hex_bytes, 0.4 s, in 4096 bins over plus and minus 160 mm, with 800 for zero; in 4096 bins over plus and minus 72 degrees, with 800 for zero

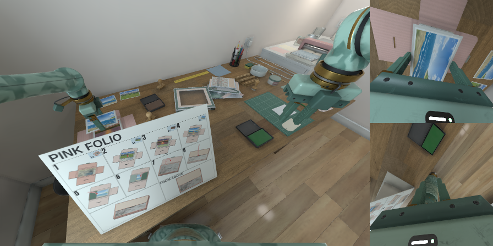R 306 265 239, 1 100 0, 97 -1 -26, 28. L -400 441 387, 0 100 0, -48 0 88, 96. Base. Head 0 50. Camera 515, 0 77 64, 100 0 0

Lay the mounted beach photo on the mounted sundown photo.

800800800800800800BF67FF8068E3800800800269800800800800800
